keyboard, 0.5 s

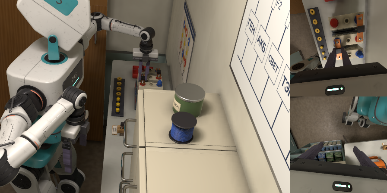R -158 965 938, 0 100 0, 23 0 97, 128. L 88 1081 1658, 0 100 0, 100 0 3, 21. Base. Camera 1253, 5 59 81, 100 -9 0

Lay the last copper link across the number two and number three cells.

L> f1 z15
